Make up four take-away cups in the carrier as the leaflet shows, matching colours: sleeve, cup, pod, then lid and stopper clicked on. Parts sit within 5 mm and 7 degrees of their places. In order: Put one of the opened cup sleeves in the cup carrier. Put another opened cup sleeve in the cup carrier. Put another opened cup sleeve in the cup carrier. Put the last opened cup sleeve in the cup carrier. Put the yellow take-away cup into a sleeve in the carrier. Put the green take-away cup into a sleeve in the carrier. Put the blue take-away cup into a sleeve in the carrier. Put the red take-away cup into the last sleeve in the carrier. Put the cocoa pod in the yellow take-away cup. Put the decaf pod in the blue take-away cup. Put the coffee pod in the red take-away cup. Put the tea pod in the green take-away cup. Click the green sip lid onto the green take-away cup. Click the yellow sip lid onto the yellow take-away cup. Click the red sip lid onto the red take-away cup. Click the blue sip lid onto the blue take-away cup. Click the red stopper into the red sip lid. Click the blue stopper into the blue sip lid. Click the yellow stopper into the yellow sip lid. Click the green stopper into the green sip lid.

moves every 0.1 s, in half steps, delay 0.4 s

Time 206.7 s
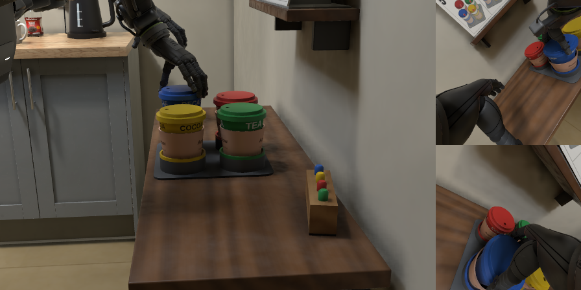C518 R479561532501600500592499461081t513488603i518590604m503591604r489590602l477585587e451485473 L461545590500600500402500518080t513523596i518398596m503398597r489398595l477403578e377511637

R498526499t499521504i499489503m500494501r501497501
R499518497t500507502i500496501m500498500r500499500
Rt500499500i500501500m500501500r500501500
Ri500501499m500502499r500502499l500501499
Rt500499500i500502499m500502499r500502499l500502499
Rt500499500i500503498m500503498r500503498l500503498
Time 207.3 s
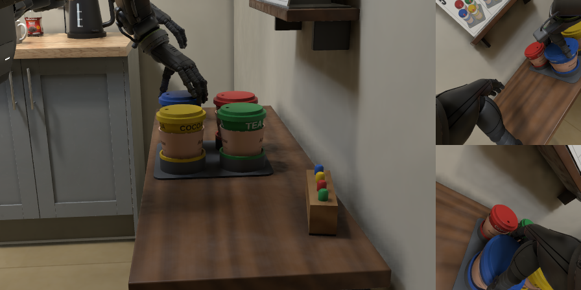C518 R479565533501600500593499462081t513488603i518590604m503591604r489590602l477585587e452487474 L461545590500600500402500518080t513523596i518398596m503398597r489398595l477403578e377511637

R497500498t500497498i500507495m500506496r500506497l500505497
Rt500490494i500513490m500511493r500510494l499513490
Rt500490493i500516487r500509494
Rt500494495i500510492m500505497
Rt499499498i500501499m500499500
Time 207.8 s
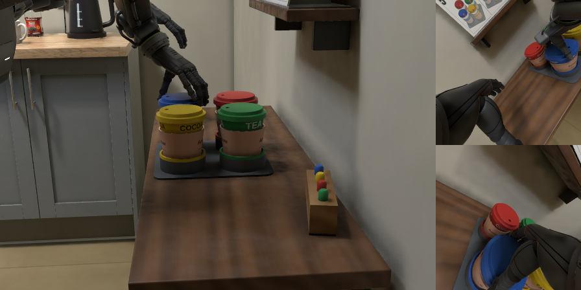C518 R479566533501600500592499462081t513484601i518592603m503594603r489592601l477586587e452488474 L461545590500600500402500518080t513523596i518398596m503398597r489398595l477403578e377511637

Rt500501500i500496504m500498501
Rt500501501i500495504
Rl499503497
hold
hold
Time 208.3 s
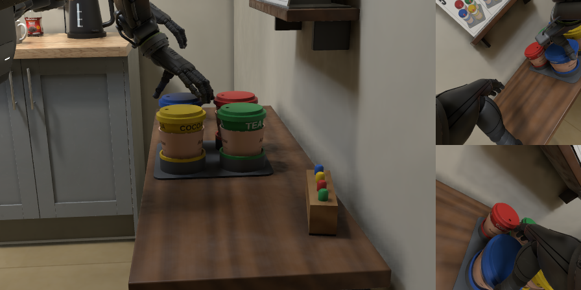C518 R479566533501600500593499462081t513475595i518607593m503604597r489602594l477596580e452488474 L461545590500600500402500518080t513523596i518398596m503398597r489398595l477403578e377511637

R498486499
R498474499
R498466499
R497468496e491478500
R497476496
hold
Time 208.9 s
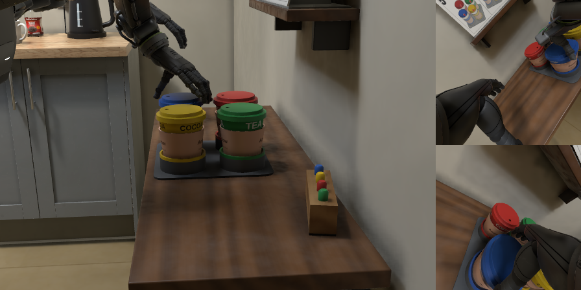C518 R479566533501600500593499462081t513477596i518602597m503602597r489603594l476597579e452488474 L461545590500600500402500518080t513523596i518398596m503398597r489398595l477403578e377511637

hold
hold
hold
Rt500501500i499499500m500499501l500502498
Rt500503502i498497502m500490503r500492503
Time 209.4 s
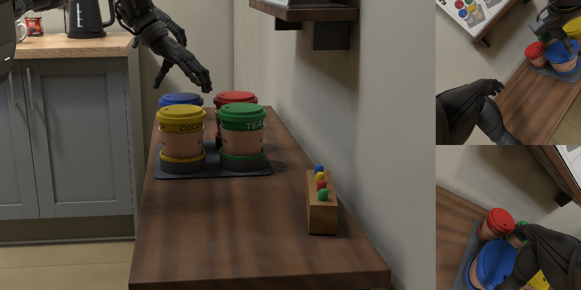C518 R479560533502600500593499462081t513476596i518602597m503602597r489603594l476597579e450484473 L461545590500600500402500518080t513523596i518398596m503398597r489398595l477403578e377511637

Rt502507504i496492505m500454495r500465504l501484509
Rt502510506i496489506m501441477r501437483l503454507
Rt501510505i497490505m502450466r502442462l505439484
Rt500507504l504453462
Rt499504502r500491476l502481466
Rt499502501m501498494r501498491l500497483
Rt499501500m500499495r501500496l500500494
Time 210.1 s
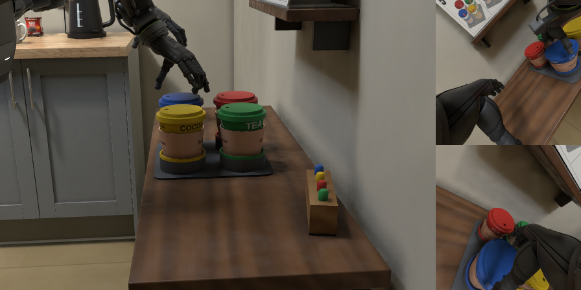C518 R479560533501600500593499462081t514482600i514595601m503560594r491567597l478580590e450484473 L461545590500600500402500518080t513523596i518398596m503398597r489398595l477403578e377511637

hold
Rr500500499
R502496492t500505501i500488502r500500499l501500499
R509494484t500510502i500483502
R519488467500498500500t500515501i500484501e499486474
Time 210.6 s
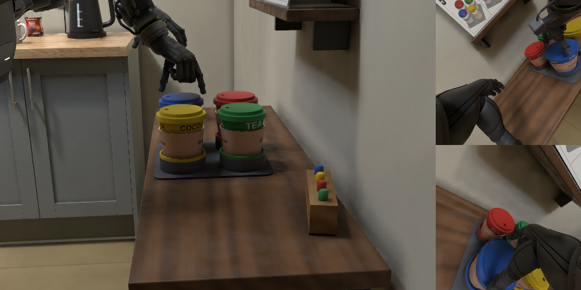C518 R479560533501600500593499462061t513490603i513589604m505537564r491533557l481532552e450484473 L461545590500600500402500518080t513523596i518398596m503398597r489398595l477403578e377511637

R531482449500496500500t500514500i500488500e490466465
R547478425500492500500t500511500i500489500e487456446
R560476405498488499500t500511500i500489500
R568482391498486499500t500512500i500495500e502488398
R576488382499484497500t500502500i500499500e507506387
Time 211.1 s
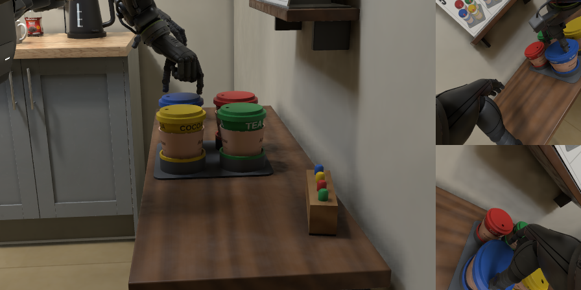C518 R481559531501600500593499462044t513499605i513574605m505537562r492534556l482533550e450483471 L461545590500600500402500518080t513523596i518398596m503398597r489398595l477403578e377511637

R578498378499482497500t500505499i500492499r500500499
R578504378499480497500t499500500i499498500r500500499
R575510379499480497500t500504500r499500500e499544384
R575516379499480497500t500507499i500494499r500501500e498560386
R576524377499480497500t501517496i502484495m500500498r500500498l500500498e494572389
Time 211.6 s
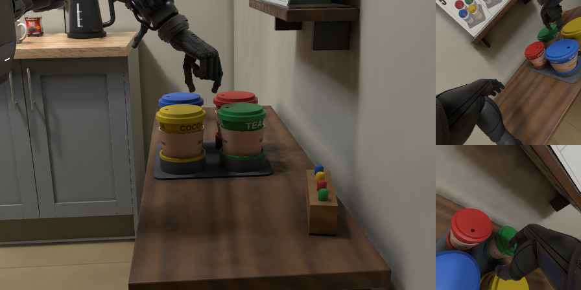C518 R493555512502600500595498470022t513515605i513562605m505536562r492534556l482533550e449478454 L461545590500600500402500518080t513523596i518398596m503398597r489398595l477403578e377511637

R578528378499478497500t500502500i500498500m501500500r501500500l500501500e489572402
R575532379499478497500t499496501i499507501m500500501r500500501l500500501e484562418
R575532379500480496500t499492502l500500501e484556434
R574532381500482496500e484558443
R576532382500482496500
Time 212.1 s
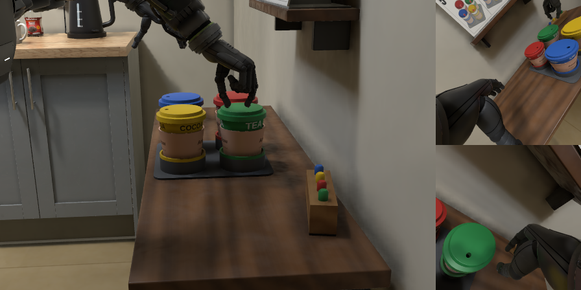C518 R510558487503600500599497485010t513523603i513553604m505536562r492534555l482533550e449486429 L461545590500600500402500518080t513523596i518398596m503398597r489398595l477403578e376512637

R573532383499484497500
R572532389501486498500
R561526404502490497500
R548520426500494496500
R531512453500496496500
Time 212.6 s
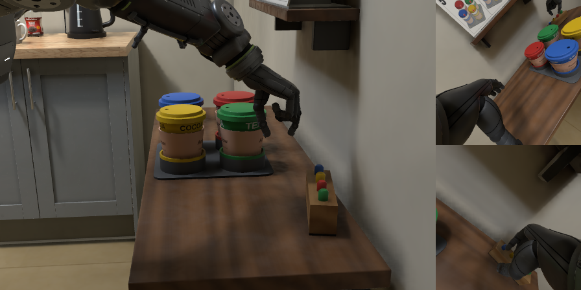C518 R526565462504600500600496500016t512519604i512560605m505536563r492534556l482533550e445499415 L461545590500600500402500518080t513523596i518398596m503398597r489398595l477403578e376512637

R515504477
hold
hold
hold
hold
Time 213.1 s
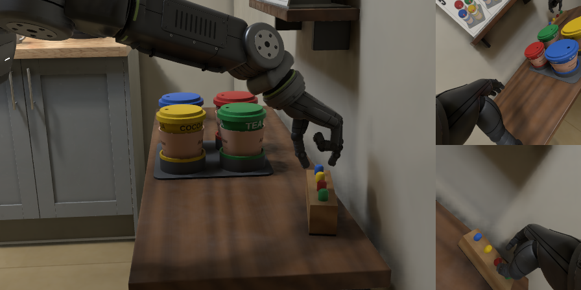C518 R538571443505600500600495507017t512519604i512560605m505536563r492534556l482533550e445507413 L461545590500600500402500518080t513523596i518398596m503398597r489398595l477403578e376512637

hold
R496500503
hold
R496498503
hold
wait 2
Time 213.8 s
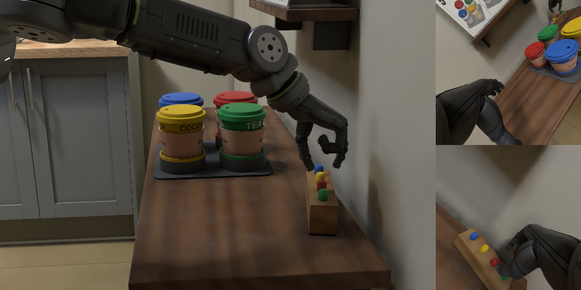C518 R539571442506600500600494508017t512519604i512560605m505536563r492534556l482533550e446507413 L461545590500600500402500518080t513523596i518398596m503398597r489398595l477403578e376512637

R497516498499500502500
R497532498
R497542496
R497538498
R497526498
hold
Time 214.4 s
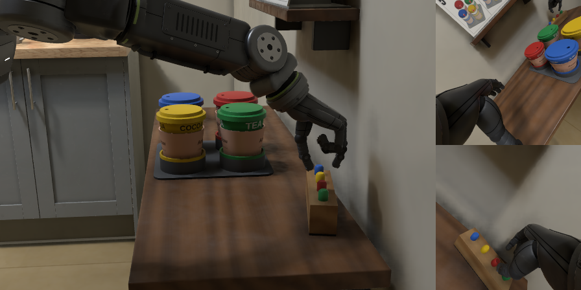C518 R539571442506600500600494508017t512519604i512560605m505536563r492534556l482533550e446508413 L461545590500600500402500518080t513523596i518398596m503398597r489398595l477403578e376512637

hold
Rt500503500i500498500
Rt500505500i500496500
Rt500505500i500496500
Rt500505500i500496500
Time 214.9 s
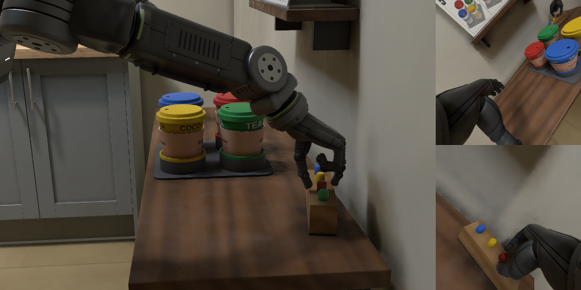C518 R539578442505600500600495508017t512519604i512560605m505536563r492534556l482533550e447511414 L461545590500600500402500518080t513523596i518398596m503398597r489398595l477403578e376512637

Rt500504500i500495500
Rt500504500
Rt500504500i500495500
Rt500504500i500495500
Rt500501500i500498500
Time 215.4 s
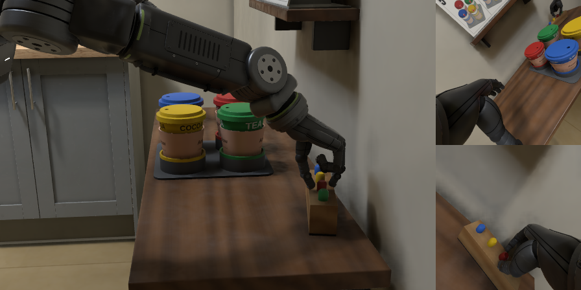C518 R539578442505600500600495508010t512524604i513557605m505536562r492534556l482533550e447511414 L461545590500600500402500518080t513523596i518398596m503398597r489398595l477403578e376512637

Rt501504498i501495498m500500499r500500499
Rt501509497i501491497m500500498r500500497l500500498
Rt501512496i502489496m500500497l501500498
hold
Rt501512496m500500497r500500498l501501498
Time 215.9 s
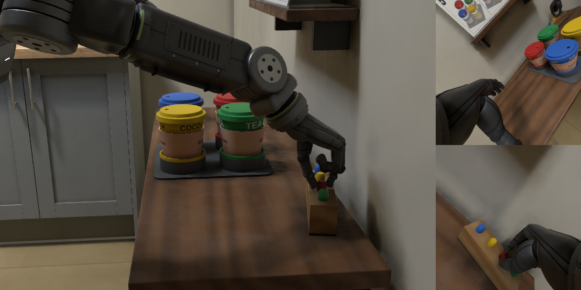C518 R539578442505600500600495508004t512528605i513552606m505536563r492534556l482533550e447511414 L461545590500600500402500518080t513523596i518398596m503398597r489398595l477403578e376512637

Rr500500498
Rm500500497r500500498l500500498
hold
Rm500500497r500500498l500500498
hold
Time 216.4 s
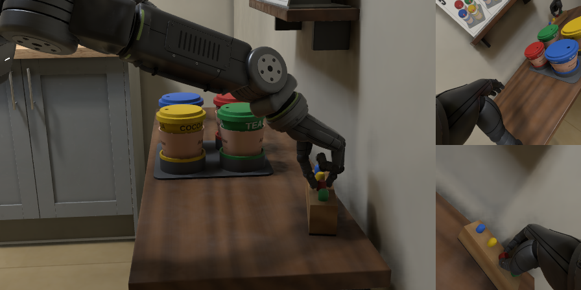C518 R539578442505600500600495508003t513528604i513551605m505537559r492534553l483533548e447511414 L461545590500600500402500518080t513523596i518398596m503398597r489398595l477403578e376512637

R498492499
R498482499m500500498r500501498l500501498
R498464499
R497444501
R495430504502500501500m500501499r500501499l500501499
R490424513
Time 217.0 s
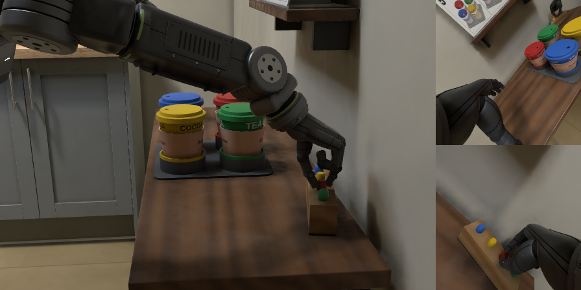C518 R539578441505600500600495508003t513529604i513551605m505537555r492534549l482534545e447511414 L461545590500600500402500518080t513523596i518398596m503398597r489398595l477403578e376512637

R480428532
R468434558
R457440581e495452509
R449446598
R444452608
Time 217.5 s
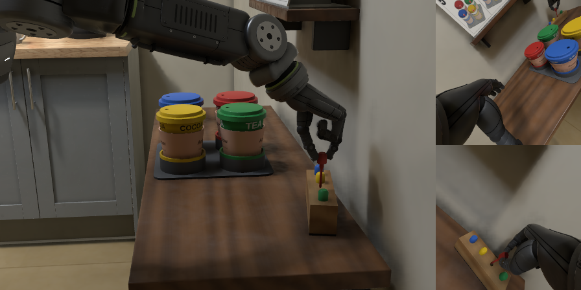C518 R538566443505600501600495508003t513529604i513551605m505538553r492535547l482535543e445506412 L461545590500600500402500518080t513523596i518398596m503398597r489398595l477403578e376512637

R442456612
R441460613
R442462614
R443464617
R443466617e518464561
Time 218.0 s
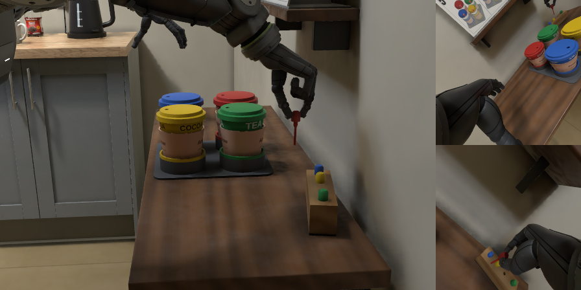C518 R529554461505600500600495508003t513529604i513551605m505538553r492535547l482535543e444497414 L461545590500600500402500518080t513523596i518398596m503398597r489398595l477403578e377512637

R445470618e520464571
R447476619
R452484618
R456494611
R463502594
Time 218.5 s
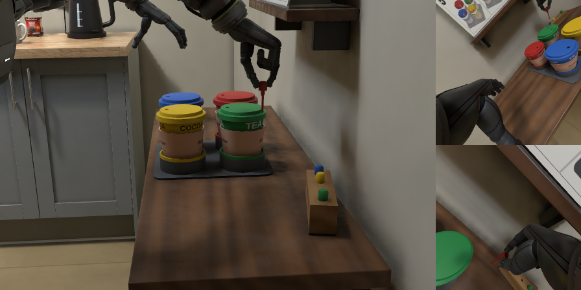C518 R518546486505600500600495508003t513529604i513551605m505538553r492535547l482535543e447489422 L461545590500600500402500518080t513523596i518398596m503398597r489398595l477403578e377512637

R470506573t502511497r499501499
R481506547
L497498496
hold
hold
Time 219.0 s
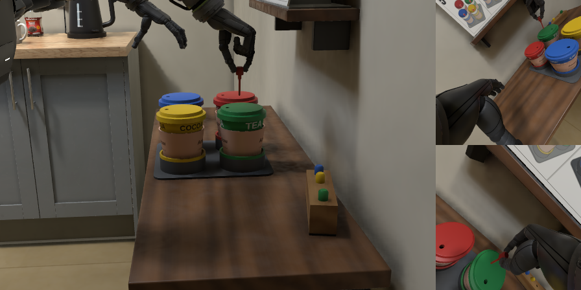C518 R509544509505600500600495508003t513529604i513551605m505538553r492535547l482535543e451484439 L461545590500600500402500518080t513523596i518398596m503398597r489398595l477403578e377512637

hold
hold
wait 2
R498498495
hold
hold
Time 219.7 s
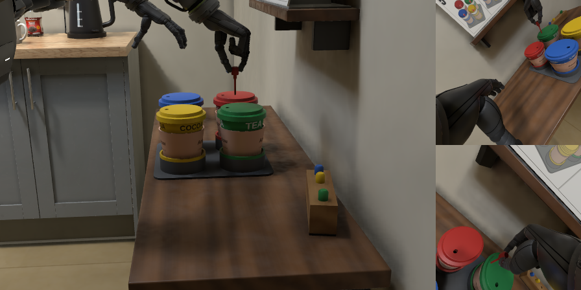C518 R507545514505600501600495508003t513529604i513551605m505538553r491536547l482535543e452485443 L461545590500600500402500518080t513523596i518398596m503398597r489398595l477403578e377512637

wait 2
R495498509
R490496522
R483492543
R477490561498500499500
R473492572
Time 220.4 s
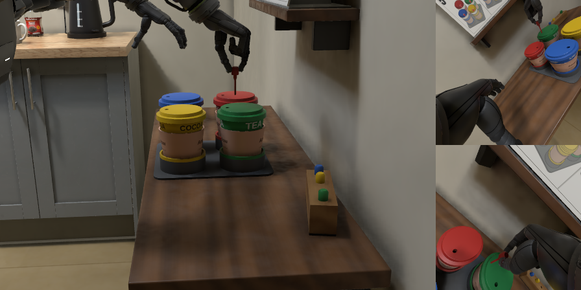C518 R507545514505600501600495508003t513529604i513551605m505538553r491536547l482535543e452485443 L461545590500600500402500518080t513523596i518398596m503398597r489398595l477403578e377512637

R472498574
R475510561499500502500
R482522545
R489530524
R494530510
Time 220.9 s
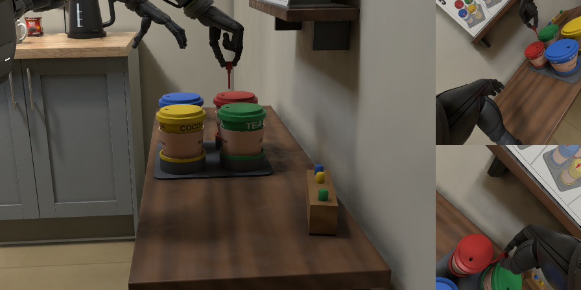C518 R504544525505600499600495508003t513529604i513551605m505538553r491536547l482535543e452484451 L461545590500600500402500518080t513523596i518398596m503398597r489398595l477403578e377512637

R497524501
R497518498e501504507
R497510496
hold
hold
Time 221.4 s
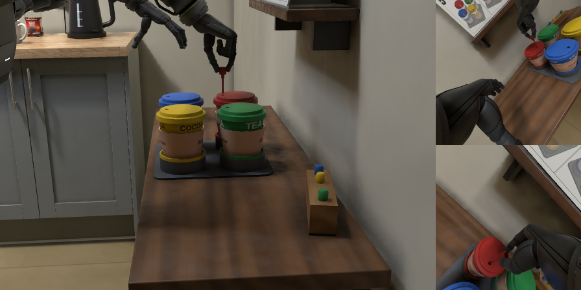C518 R501549533504600499600496508003t513529604i513551605m505538553r491536547l482535542e453486460 L461545590500600500402500518080t513523596i518398596m503398597r489398595l477403578e377512637

hold
R498518499t502514495i502486495
R498536499t503524489i504477489m500500501r500500501l500499501
R498548499t504530485i506472485
R499546497i506471484m501500500
R497538496m500500499
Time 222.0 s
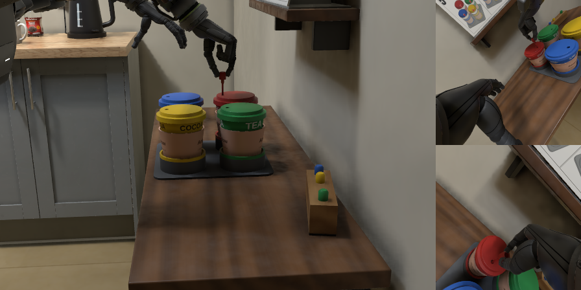C518 R501551532504600499600496508003t513529604i513551605m505538553r491536547l482535542e453487460 L461545590500600500402500518080t513523596i518398596m503398597r489398595l477403578e377512637

R497528496r500500499l500501499
R497520498
R499522497
R501522498
hold
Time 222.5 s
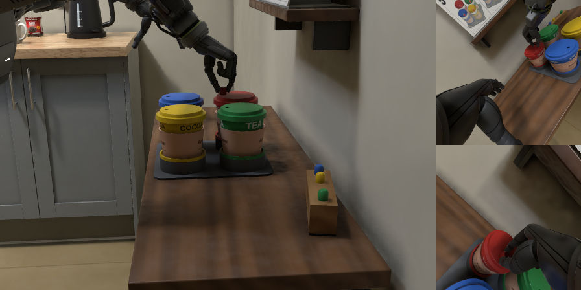C518 R501560533504600499600496508002t513530604i513551605m506538553r491536548l481534543e455491462 L461545590500600500402500518080t513523596i518398596m503398597r489398595l477403578e377512637

R502510497
R500504496
R500500496
R499498497
R499498497
